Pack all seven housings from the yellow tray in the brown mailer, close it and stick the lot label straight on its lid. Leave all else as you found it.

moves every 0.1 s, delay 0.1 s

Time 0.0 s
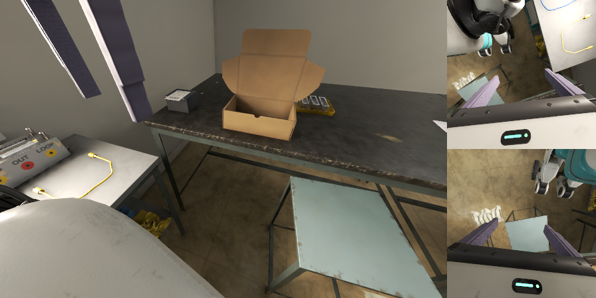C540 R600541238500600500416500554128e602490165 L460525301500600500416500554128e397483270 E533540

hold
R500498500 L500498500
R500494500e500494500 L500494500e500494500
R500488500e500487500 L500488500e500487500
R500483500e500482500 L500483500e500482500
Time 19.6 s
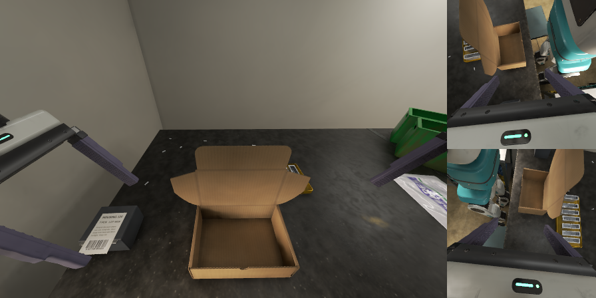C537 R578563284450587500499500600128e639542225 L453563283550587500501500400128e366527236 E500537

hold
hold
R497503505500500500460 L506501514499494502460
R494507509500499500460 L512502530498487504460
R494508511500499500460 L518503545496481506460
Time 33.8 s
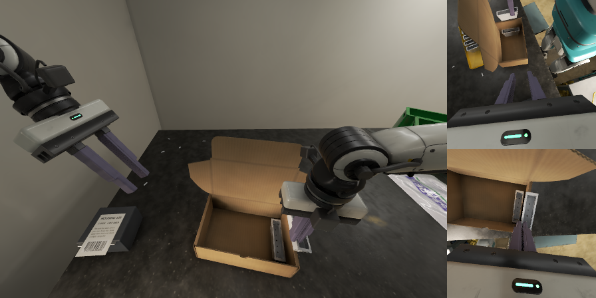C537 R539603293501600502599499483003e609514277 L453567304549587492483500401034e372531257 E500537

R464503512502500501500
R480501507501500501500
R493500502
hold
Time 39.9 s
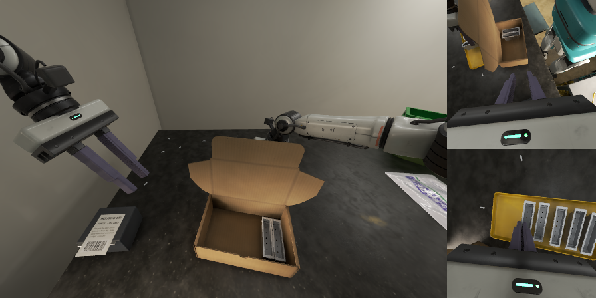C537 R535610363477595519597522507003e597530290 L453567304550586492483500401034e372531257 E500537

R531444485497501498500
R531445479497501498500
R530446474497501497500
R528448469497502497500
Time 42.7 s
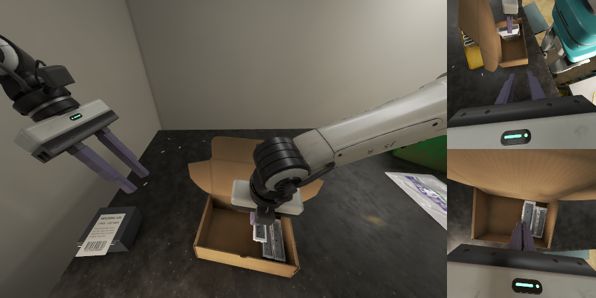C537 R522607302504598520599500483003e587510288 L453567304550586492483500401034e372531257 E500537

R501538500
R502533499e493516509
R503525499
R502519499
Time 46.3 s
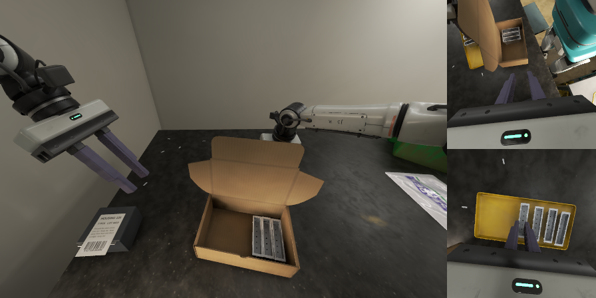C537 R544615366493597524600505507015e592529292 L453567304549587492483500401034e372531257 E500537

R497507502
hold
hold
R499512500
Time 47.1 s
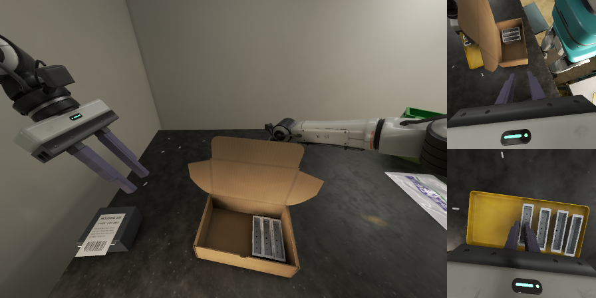C537 R543626367493596525600505507015e591535294 L453567304550586492483500401034e372531257 E500537

R500504500
hold
R500499499
R500484499
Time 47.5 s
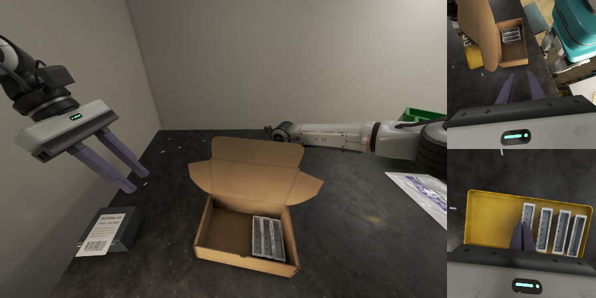C537 R543627367493596525600505507003e590535294 L453567304550586492483500401034e372531257 E500537

R501466499
R506449495500502500500e510471491
R513441490499503499500e513466487
R518438484498504499500
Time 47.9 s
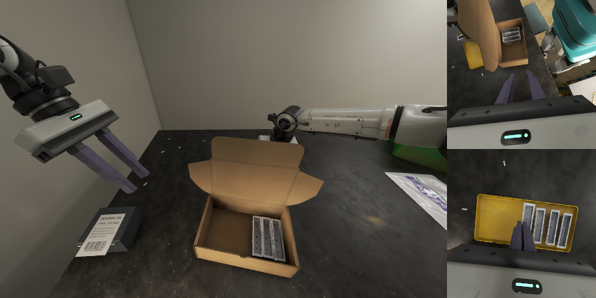C537 R547604364495596526600505504003e595524290 L453567304550586492483500402034e372531257 E500537

R520440479498504499500
R520442475498504498500
R519444470498504498500
R519448465497504498500
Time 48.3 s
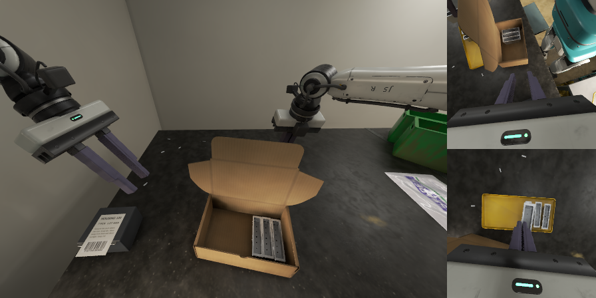C537 R554582354498597524600503498003e604513280 L453567304550586491483500402034e372531257 E500537

R518451460497505499500e518478471
R515456453498505499500e518479468
R512461447498504498500
R507469442497504498500
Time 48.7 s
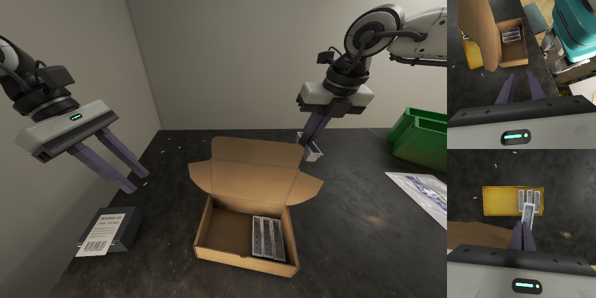C537 R561562335501597523600501492003e613504266 L453567304550586492483500401034e372531257 E500537

R501479439497504499500
R492494438498503499500
R482509440498503499500e507495483
R471524450499503499500
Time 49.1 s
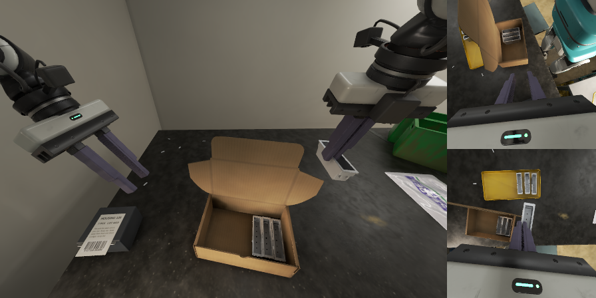C537 R558558308504598521599499486003e619502256 L453567304550586492483500402034e372531257 E500537

R463536463
R458544478500501500500
R455548490500501501500
R454549499501501501500e456491539
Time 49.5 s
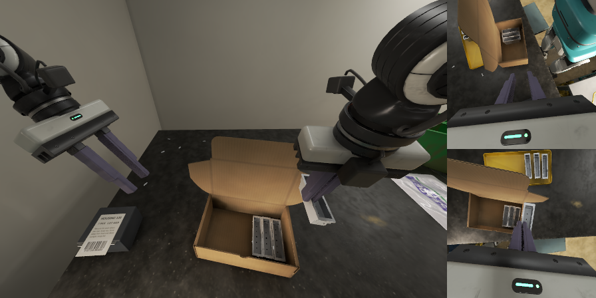C537 R541576297506597522599498484003e609498265 L453567304549587492483500402034e372531257 E500537

R454549506502501501500e450496541
R455549512e447504541
R456547516502500502500
R463538515
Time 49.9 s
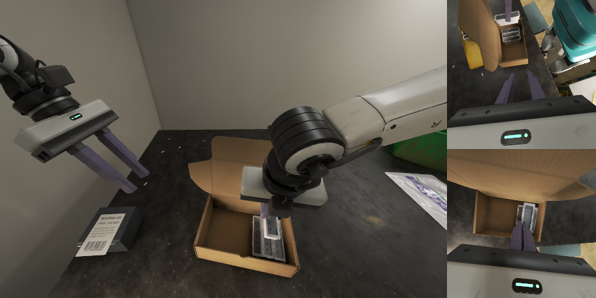C537 R520598302506597524598499483003e586498282 L453567304549587492483500401034e372531257 E500537

R473528511
R485515506501500501500
hold
R499501500
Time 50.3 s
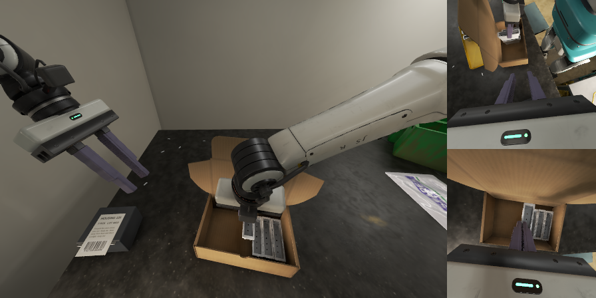C537 R515603305505597525598500482003e578502287 L453567304549587492483500402034e372531257 E500537

hold
R500502501
R500512501
R500525500
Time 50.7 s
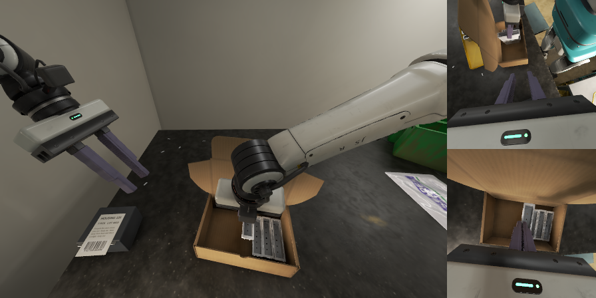C537 R515607305505597525598500483003e577503288 L453567304550586492483500401034e372531257 E500537

R500535500
R501538500
R502533499e490516510
R502525499
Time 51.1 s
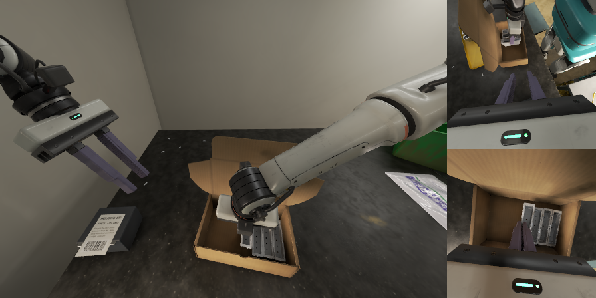C537 R515621305505597525598500483003e573511293 L453567304550586492483500401034e372531257 E500537

R502519500
R502515500500500500512
R501508500
hold
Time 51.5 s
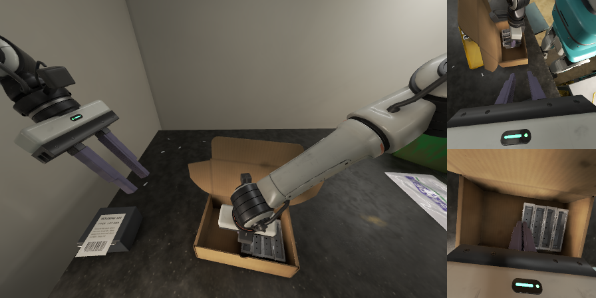C537 R516627305505597525598500483003e571516295 L453567304550586492483500401034e372531257 E500537

R500501500
hold
hold
R500497500
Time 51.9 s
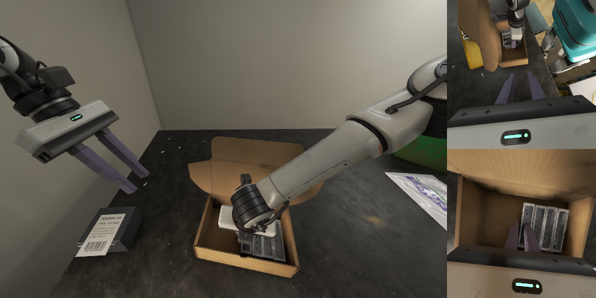C537 R516628305505597525598500483015e571516295 L453567304550586492483500401034e372531257 E500537

R500484500
R500469500
R504454500e517470483
R510446499500499500500e525467477
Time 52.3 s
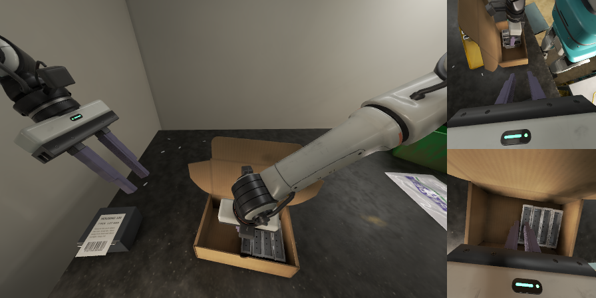C537 R517612305504597526599500483015e576508291 L453567304550586492483500401034e372531257 E500537

R523448497e540473472
R537455496499498500500e552483467
R544459497498498500500e558491463
R546460499497498500500e556498460
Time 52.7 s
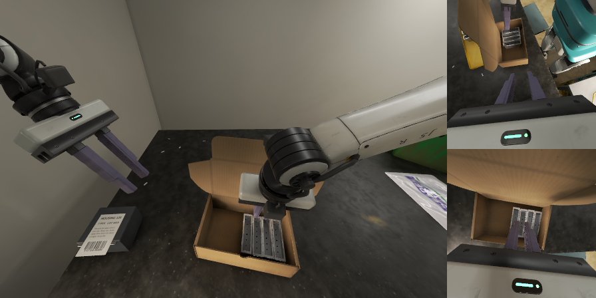C537 R530594304503597525599501485015e597499277 L453567304550586492483500401034e372531257 E500537

R546460502497498500500e551504459
R546460506497498500500e544509461
R545462514497497500500e535512468
R543465521497496500500
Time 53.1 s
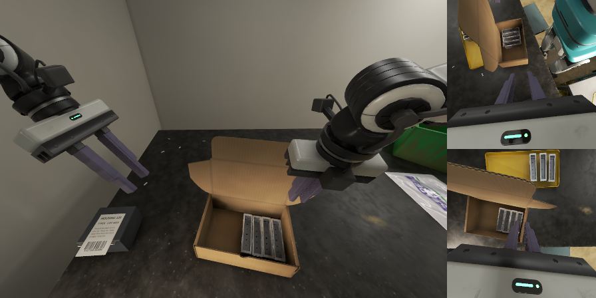C537 R552575308500598521600502490015e617503260 L453567304550586492483500401034e372531257 E500537

R539472532496496499500
R533480543496496499500
R522496552497496499500
R512511557499495499500e482502528
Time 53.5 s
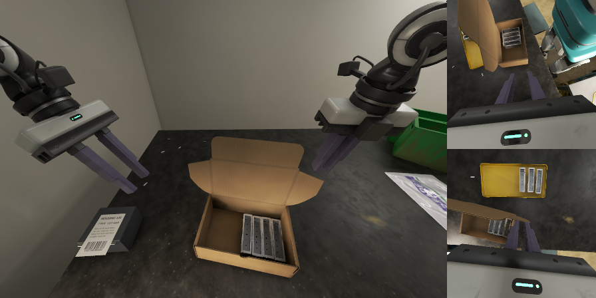C537 R564569327498599515600502497015e618506261 L453567304550586492483500401034e372531257 E500537

R503524556500495499500e478504532
R496533552501496499500e477510534
R492541548502497499500e477515533
R491546544503497499500e478518530
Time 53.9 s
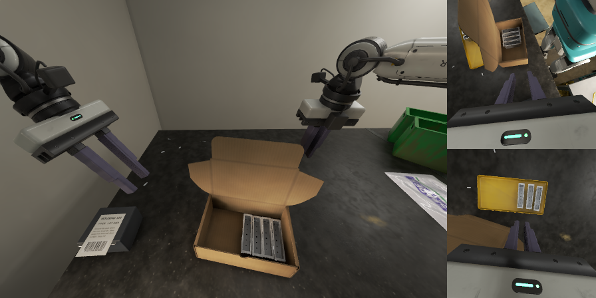C537 R562581346498599515600502503015e608510275 L453567304549587492483500401034e372531257 E500537

R490551538504497500500e481521526
R489553534505497500500
R490555530506498499500
R490555525506498499500
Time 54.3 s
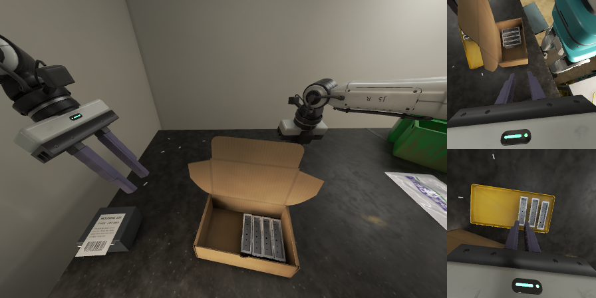C537 R558602361498598520600501507015e600520286 L453567304549587492483500401034e372531257 E500537

R492546519505498500500
R495534513504498500500
R497519506503499500500
hold
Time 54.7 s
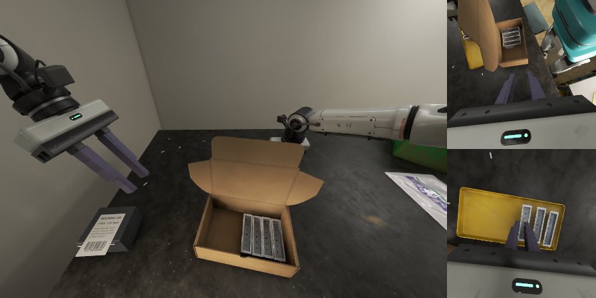C537 R555617367497597525600500509015e597528290 L453567304549586492483500401034e372531257 E500537

hold
hold
R500511500
R500522500500501500500
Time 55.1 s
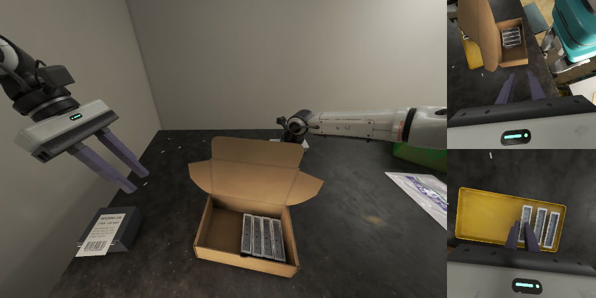C537 R555619367497597526600500509015e597528290 L453567304550586492483500401034e372531257 E500537

R500525500
R500520500500500500485
R499511500
hold
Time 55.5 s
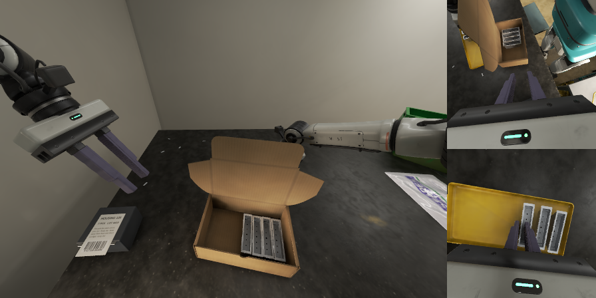C537 R555627367497597526600500509003e595533292 L453567304550586492483500401034e372531257 E500537

hold
R500497500
R500485500
R503470498
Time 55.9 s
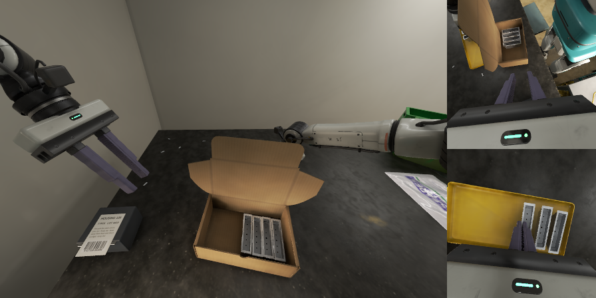C537 R555625366497597526600500509003e596531291 L453567304550586492483500401034e372531256 E500537

R513461488497501500500
R524460475494502499500e521476482
R531465464492503500500e528478475
R535473456491503500500e531483471
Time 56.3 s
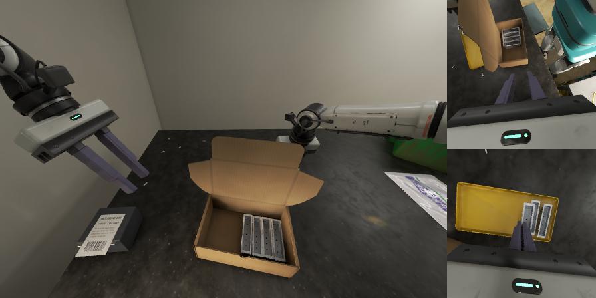C537 R564608357498598520600500506003e605522283 L453567304550586492483500402034e372531257 E500537

R534478450491503500500
R531480447492503499500
R526482444492503500500e532501463
R522483442492503500500e531508462
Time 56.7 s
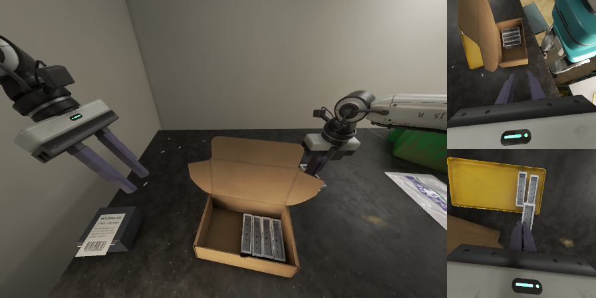C537 R577599335499600509600501502003e620519267 L453567304550586492483500402034e372531257 E500537

R516485440493504500500e527508462
R507487439494504500500
R493491440495504500500
R479494445497504500500
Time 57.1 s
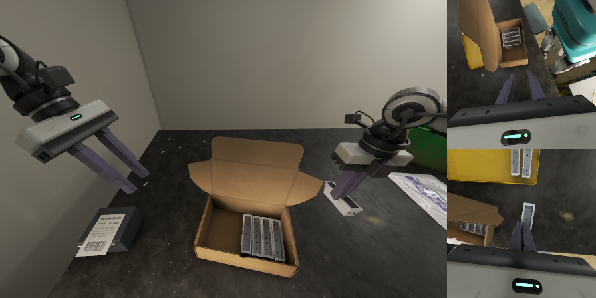C537 R580593309499600502600501496003e631523251 L453567304550586492483500402034e372531257 E500537

R463499456500504500500
R450504469502504500500e490484514
R442507483504504500500e477472531
R439509493505504500500e465471544
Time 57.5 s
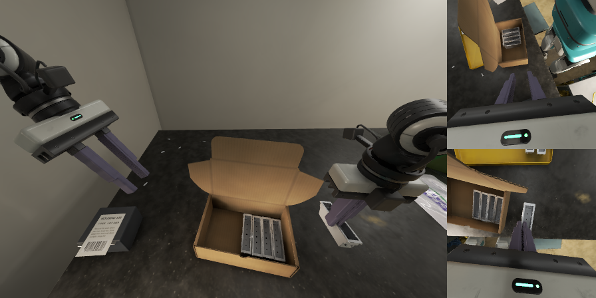C537 R561594295500600506599500490003e627517256 L453567304549587492483500402034e372531257 E500537

R438510502505503500500e455474551
R438511508506502500500e446478551
R438512512507502500500e439483547
R439512515507502500500e435488542
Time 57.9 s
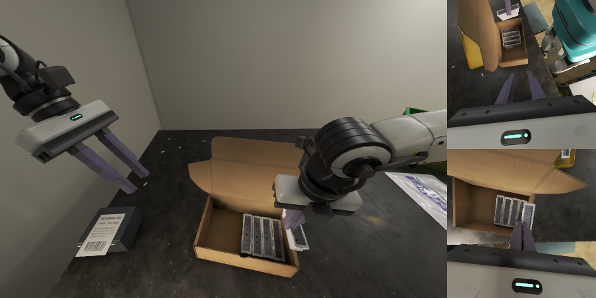C537 R532599298503599516599499486003e603507277 L453567304549587492483500402034e372531257 E500537

R440511518507502500500e434494535
R443511519506502500500e437498527
R452509516505501500500e449503519
R465506512504501501500e463503511
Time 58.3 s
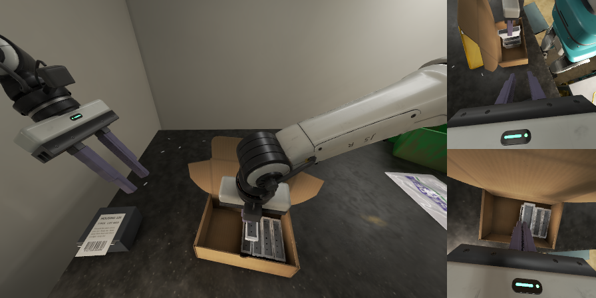C537 R510603305505597524599499483003e577506289 L453567304549587492483500401034e372531257 E500537

R481504506e481502505
R494502502501500501500e494500501
R499501500e499500500
Re500500500
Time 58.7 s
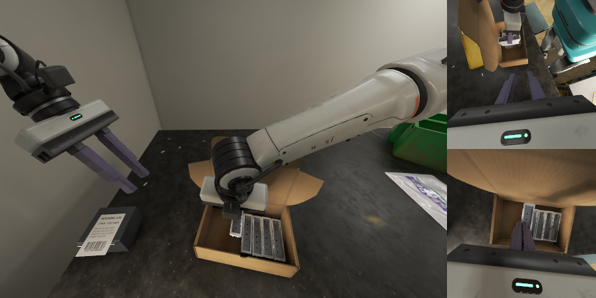C537 R507604306504597526598500483003e572506290 L453567304549586492483500402034e372531257 E500537

hold
hold
R500512500
R500525500
R500535500
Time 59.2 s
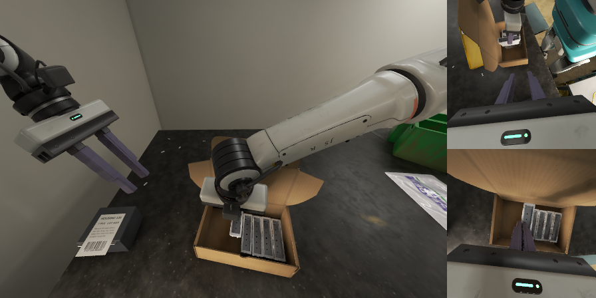C537 R507609306504597525598500483003e571509292 L453567304550586492483500401034e372531257 E500537

R500538500
R501533499
R502525499
R502519500
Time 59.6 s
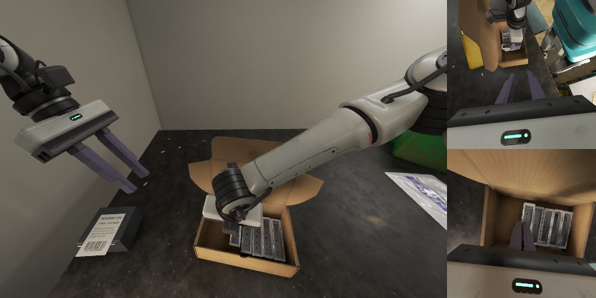C537 R508622306504597525599500483003e567517296 L453567304550586492483500401034e372531257 E500537

R502515500500500500512
R501508500
hold
hold
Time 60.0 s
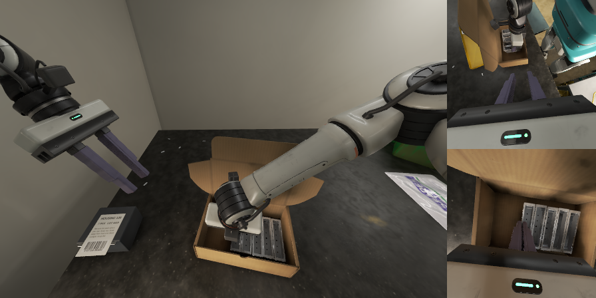C537 R508627306504597525599500483003e567520297 L453567304550586492483500401034e372531257 E500537

hold
hold
R500497500
R500484499
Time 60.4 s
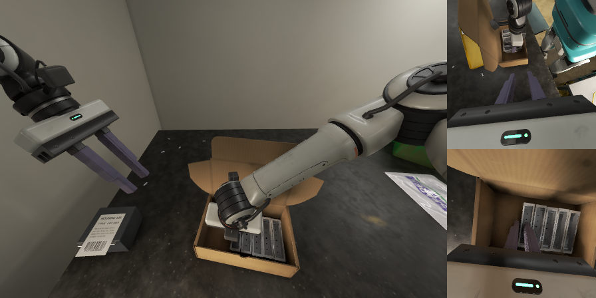C537 R508627306504597525598500483015e567519297 L453567304550586492483500401034e372531257 E500537

R501469499
R506456499e516471487
R514450498499499499500
R532459495498498499500
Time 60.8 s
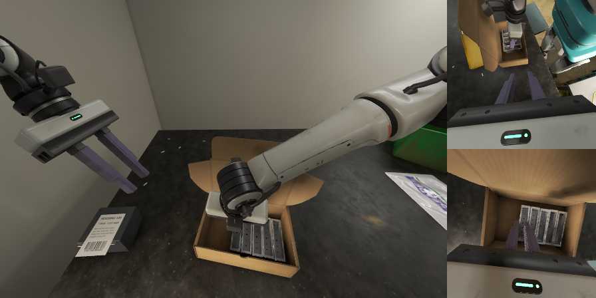C537 R511609306504597525599500483015e574508291 L453567304550586492483500402034e372531257 E500537

R549473493497498500500
R558481492496498500500
R559483493496498499500e562500464
R559484494496498499500e559505458
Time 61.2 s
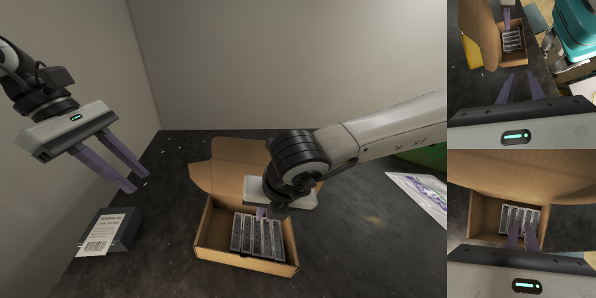C537 R534599303503598521599500487015e601506278 L453567304550586492483500402034e372531257 E500537

R559484496496498499500e557512455
R561484499496497499500e551518453
R561485504496497499500
R559487510496498499500
